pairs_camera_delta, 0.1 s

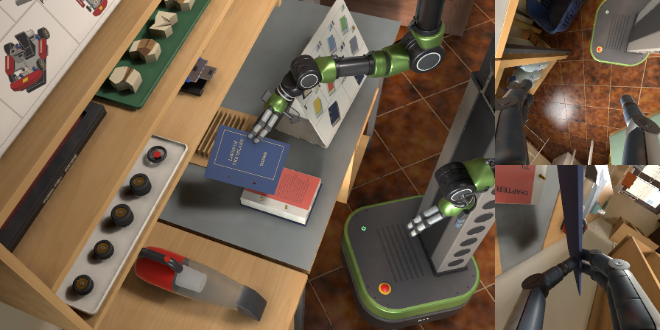R 16 -82 1561, -57 81 -12, 27 5 -96, 0, tips 0 -7 144, 12 7 147, -12 8 146. L 515 167 1480, -20 59 78, 95 -7 29, 126, tips 0 75 145, 12 -74 147, -12 -74 147. Base. Camera 1485, -8 -54 -84

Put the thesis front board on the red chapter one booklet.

R: position x=+48 y=+29 z=+17 rotation rx=-9.6 ry=+12.4 rz=+0.6 grip=+1 thumb thumb_x=+0 thumb_y=+26 thumb_z=-16 index index_x=+0 index_y=-25 index_z=-14 middle middle_x=+0 middle_y=-25 middle_z=-14 | L: position x=+0 y=+0 z=+0 | base forward=+0 left=+0 turn_left=+0.0
